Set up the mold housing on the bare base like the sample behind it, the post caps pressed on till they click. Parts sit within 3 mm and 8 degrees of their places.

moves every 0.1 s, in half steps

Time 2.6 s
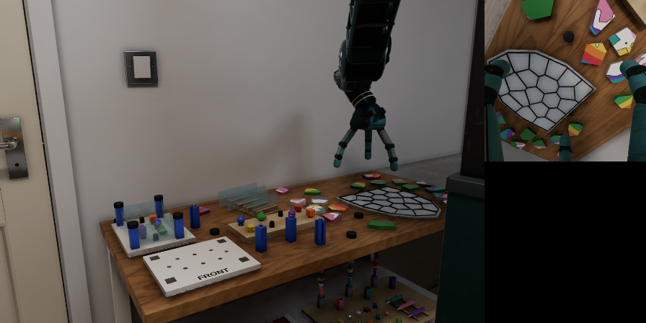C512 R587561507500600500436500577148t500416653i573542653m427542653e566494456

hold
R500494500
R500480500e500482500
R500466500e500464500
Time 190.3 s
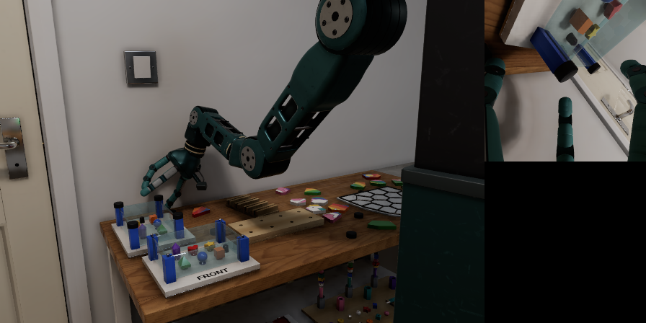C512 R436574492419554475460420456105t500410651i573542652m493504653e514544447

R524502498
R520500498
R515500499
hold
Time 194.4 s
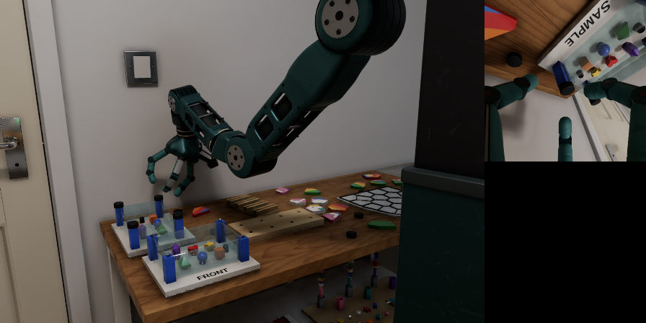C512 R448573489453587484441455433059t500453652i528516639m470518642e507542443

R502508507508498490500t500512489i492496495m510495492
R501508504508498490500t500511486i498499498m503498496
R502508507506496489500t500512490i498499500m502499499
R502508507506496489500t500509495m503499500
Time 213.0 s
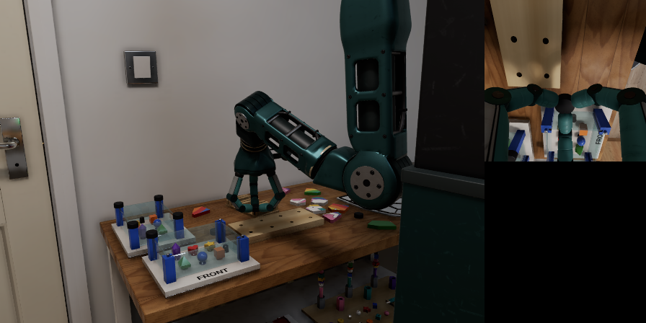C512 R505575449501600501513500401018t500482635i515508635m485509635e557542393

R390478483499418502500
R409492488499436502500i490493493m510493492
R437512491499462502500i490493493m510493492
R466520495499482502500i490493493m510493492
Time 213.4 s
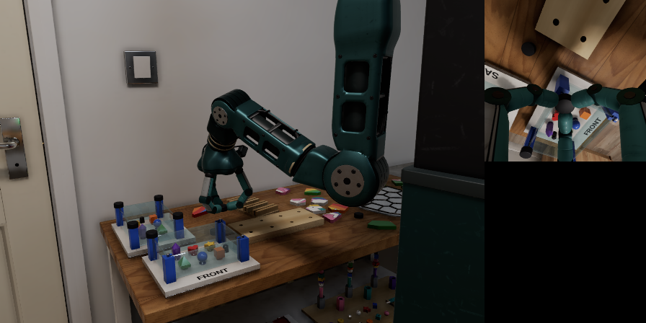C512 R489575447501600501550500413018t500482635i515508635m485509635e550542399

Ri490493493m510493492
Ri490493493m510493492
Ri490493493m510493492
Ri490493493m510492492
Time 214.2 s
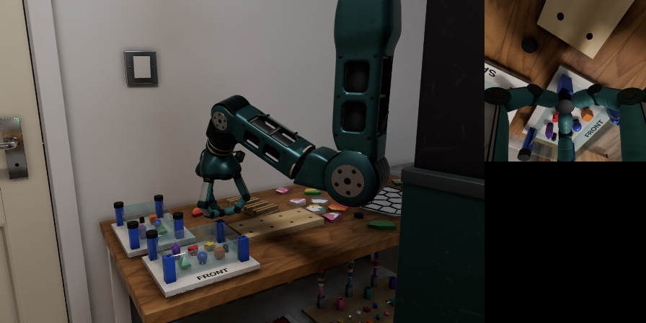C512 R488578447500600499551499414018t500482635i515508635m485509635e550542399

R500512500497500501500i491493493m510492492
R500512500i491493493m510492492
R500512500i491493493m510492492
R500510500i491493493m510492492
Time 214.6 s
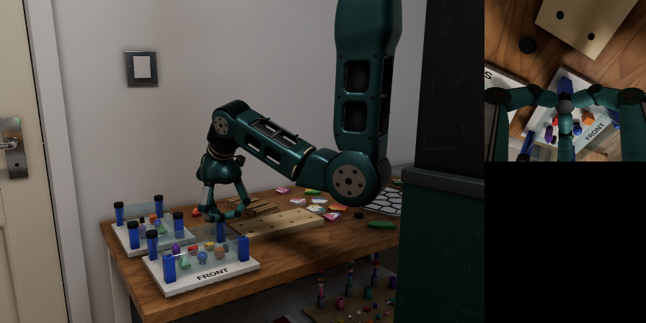C512 R488580447499600498551498414018t500482635i515508635m485509635e551542399

R500506500i491493493m510492492
Ri491492493m510492492
Ri491492493m510492492
Ri491492493m510492492
R500502500t500510494i488491491m512490490
R500512500t500514491i484488487m517488485
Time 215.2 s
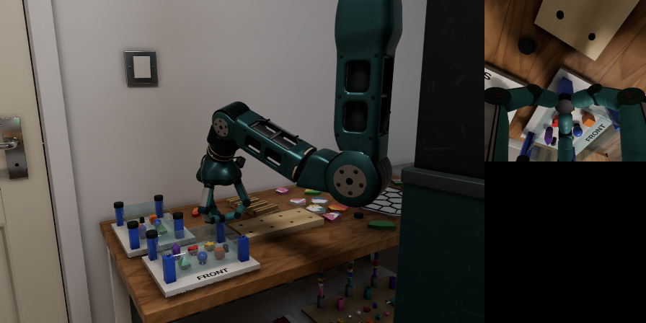C512 R488581447499600498551499414018t500482635i515508635m485509635e551542398

R500524500i483488486m517487485
R503530499t500514491i483488486m517487485
R503534499i481489485
hold
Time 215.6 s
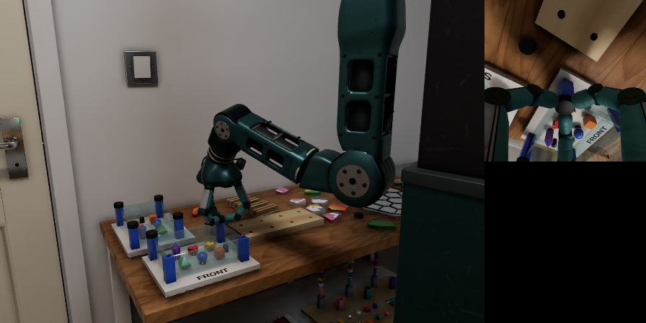C512 R488582447498600499551500414019t500482634i515509634m485509633e551542398

R502528501
R503514499
R503504499
R500502500
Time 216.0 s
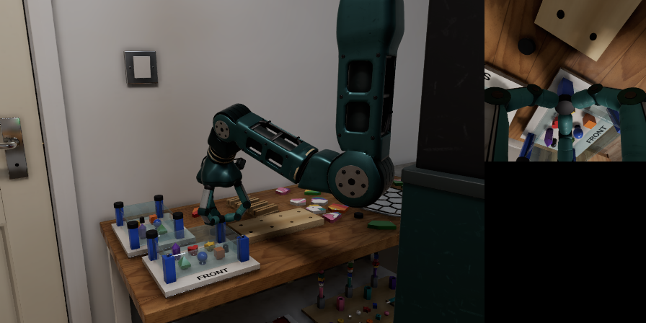C512 R488582447498600498551500414019t500482634i515509634m485509633e551542398

hold
hold
Rt500513491i482489486m518490487
R502502501t500507496i490495494m509495494
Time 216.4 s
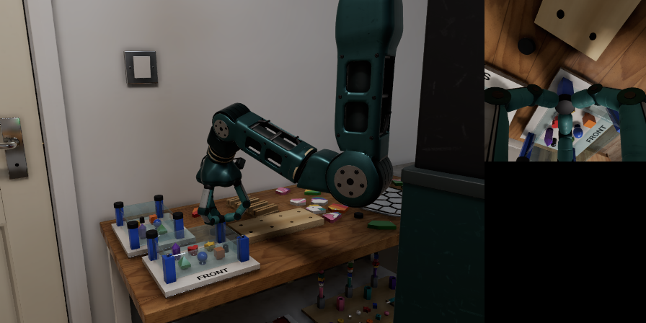C512 R488581447499600498551499414018t500482635i515509635m485509634e551542398

R500500500t500499500i499500500m501500500
Ri501500500m499500500
R500500500t500498500i501501500m499501500
Rt500498500i502501500m498501500
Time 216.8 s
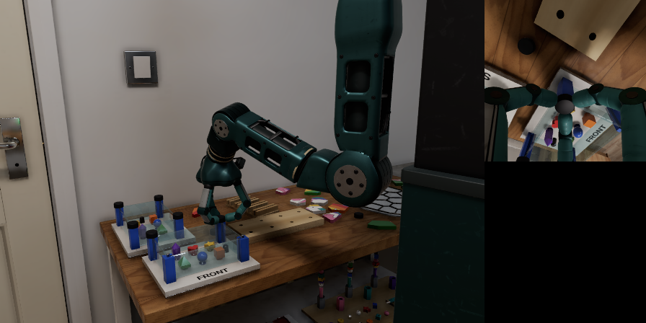C512 R488581447499600498551499414022t500480635i516509635m484509635e551542398

R500498500t500497500i502501500m497502500
R500492500t500495501i505503501m495503501
R500484500m496502501
R500476500m498501501
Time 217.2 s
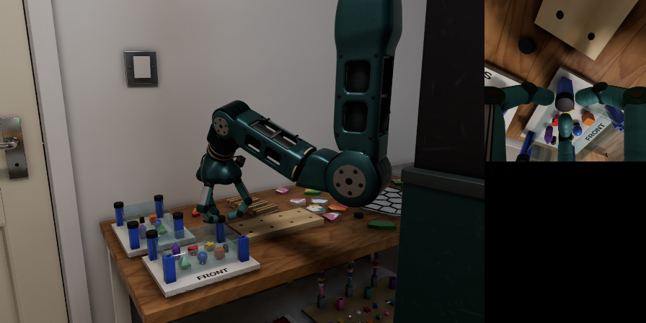C512 R488580447499600498551498414030t500476635i520511636m480512635e551542399

R499470504500502500500
R495472513500514500500m499500501
R493480525500528500500
R489502538501544498500
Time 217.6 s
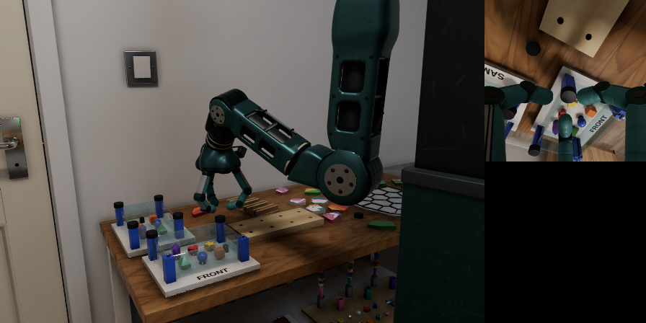C512 R488574449499600498542499409033t500475636i522512636m478512636e547542401

R484522552501556498500
R482538559501566498500
R483546560503570499500
R486546552503566497500
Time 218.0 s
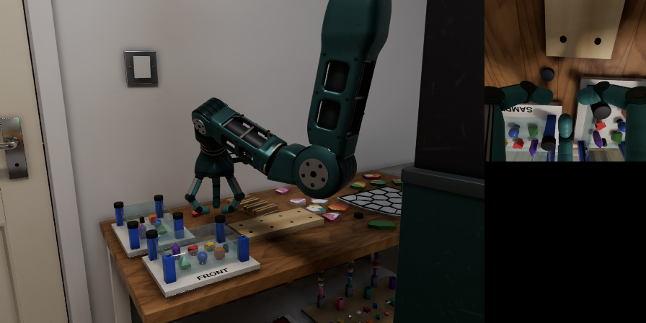C512 R485580459499600498506498400034t500475636i522512636m478512636e537541408

R488544540503558499500
R493540527503544499500
R495534513502528501500
R498520506500514500500
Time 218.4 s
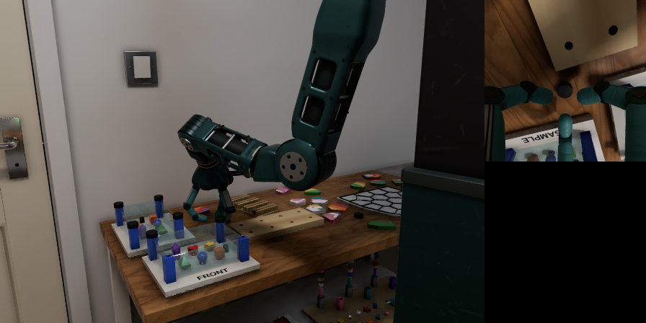C512 R483589467500600500467500406034t500475636i522512636m478512636e531539413

hold
hold
hold
R501518498
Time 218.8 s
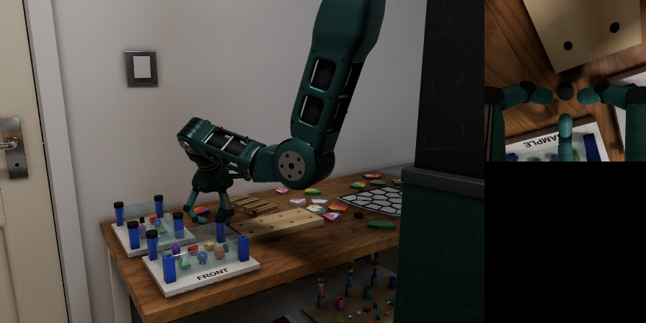C512 R483590467500600500465500406034t500475636i522512636m478512636e530539413

R501534498502500501500
R503534499
R500522500
R500512500
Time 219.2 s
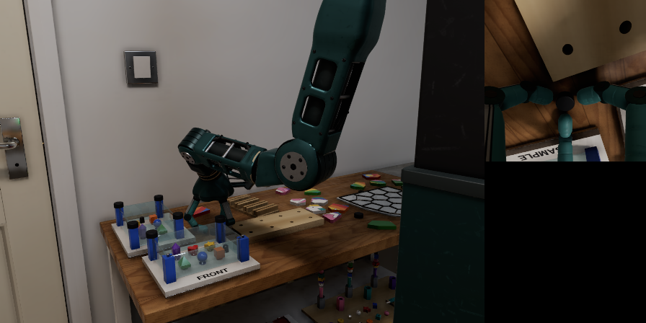C512 R483596467500600500465500406034t500475636i522512636m478512636e531539412

hold
hold
hold
Rt500505500i496498500m504498500
hold
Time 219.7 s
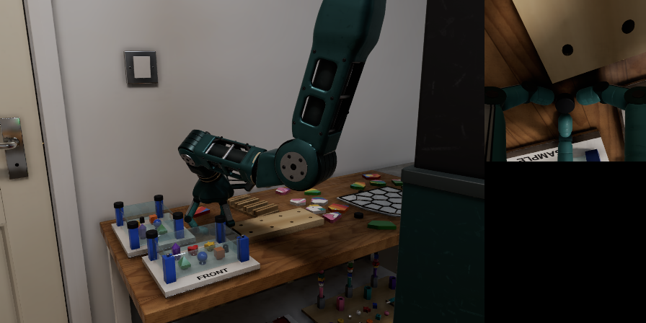C512 R483597467500600500465500406029t500477636i520512636m480512636e531539412

Ri496498500m504498500
Rt500503500i496498500m504498500
Ri496498500m504498500
Rt500503500i496498500m504498500
Rt500500499i498499498m502499498
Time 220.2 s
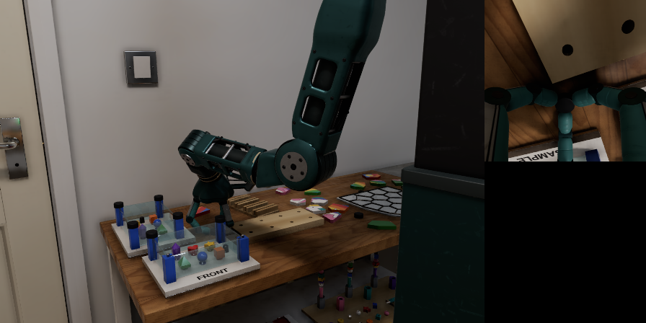C512 R483597467500600500465500406021t500481636i516509637m484509637e531539412

Rt500504497i493496495m507496495
Rt500507495i489494491m511493491
Rt500508495i488493492m512493492
R500498500
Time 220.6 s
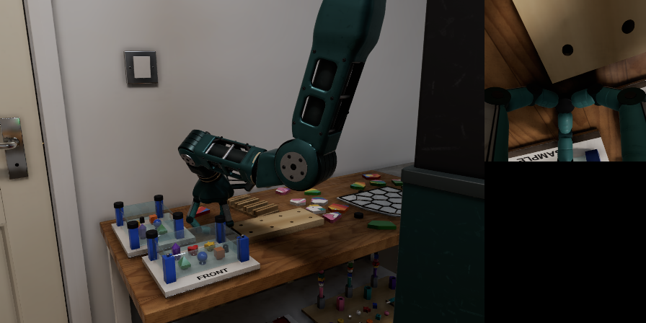C512 R483597467500600500465500406019t500482635i515509635m485509635e531539412

R500494500
R500490500
R500488500
R500488500
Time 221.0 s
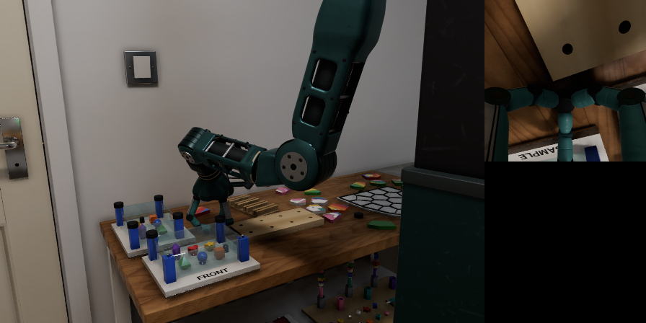C512 R483595467500600500465500406018t500482635i515509636m485509636e531539412

hold
hold
hold
R500496500
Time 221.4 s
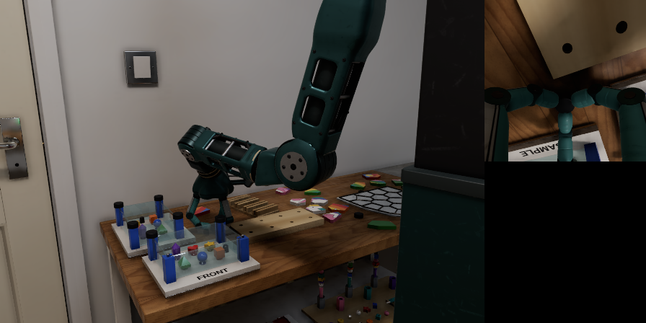C512 R483594467500600500465500406018t500482635i515509636m485509636e531539412

R500486500e497484501
R500470500e497466501
R500454500e497454501
R500444500e497454501
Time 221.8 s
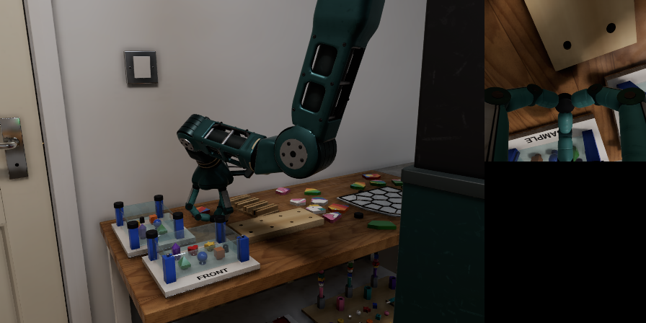C512 R483587467500600500465500406018t500482635i515509636m485509636e531534412

R500446500e497456501
R500454500e497456501
R500458500e500456500
R500456500e499456502
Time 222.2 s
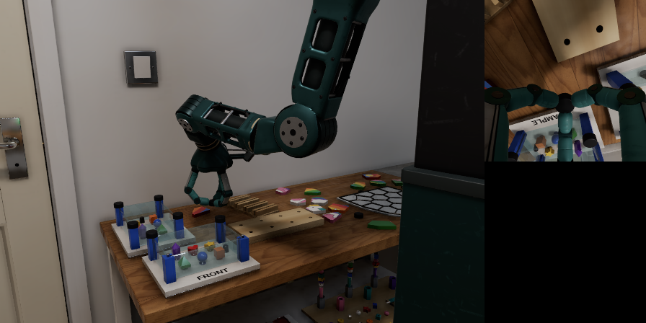C512 R483577467500600500465500406018t500482635i515509636m485509636e531525412

R502458501e500456500
R502462501e500456500
R500472500e500456500
R500484500
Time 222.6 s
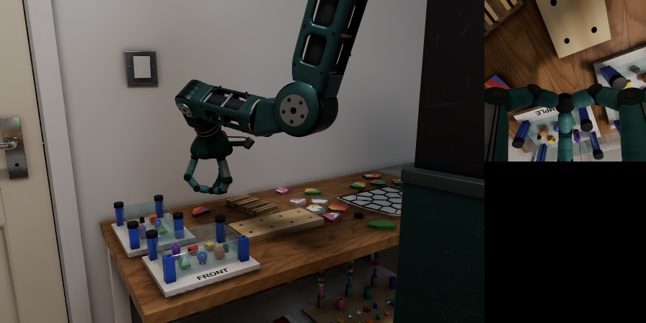C512 R483570467500600500465500406018t500482635i515509636m485509636e531516412

hold
Rt500506497i489493491m511493492
hold
hold
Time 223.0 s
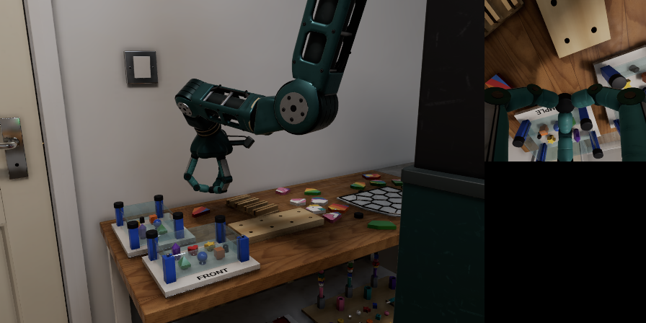C512 R483570467500600500465500406018t500482635i515509636m485509636e531515412

R497486484
R493476466
R485484440501498498500
R480498417501496498500
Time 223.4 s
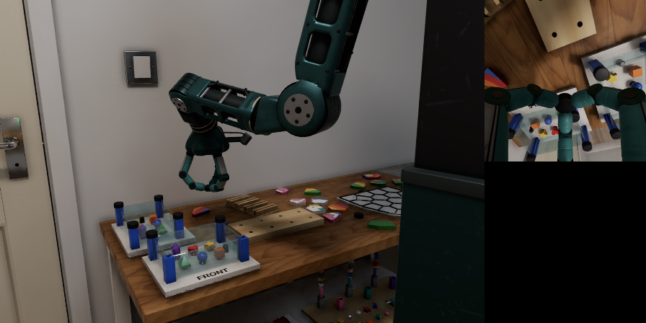C512 R481567458500600501466501406018t500482635i515509635m485509636e532515410

R474508398498494499500
R472512386498494499500
R470512384498494499500
R473512383498494499500
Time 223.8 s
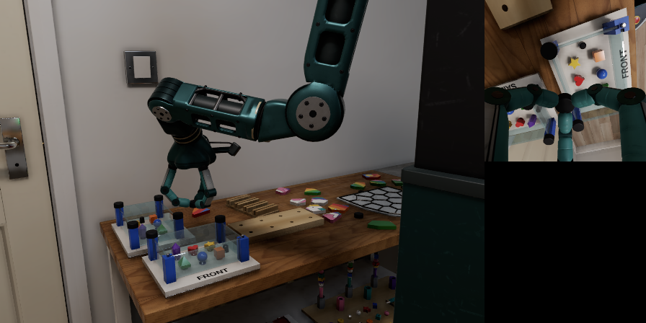C512 R475569435501600501470501405018t500482635i515509635m485509636e534516404

R471512382497494501500
R471512382497494501500
R472512391497494501500
R476514405
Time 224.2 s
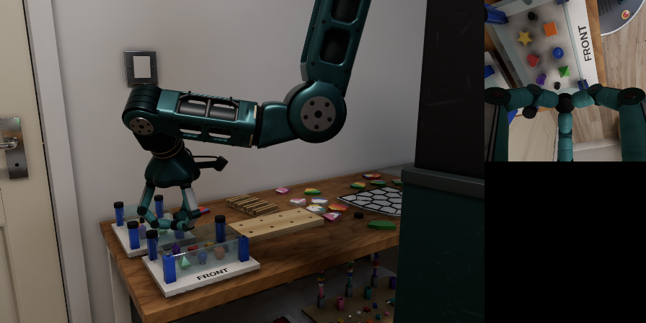C512 R470572412500600501474501403018t500482635i515509635m485509636e532516399

R483522433498498499500
R490528461498498499500
R496522482
hold
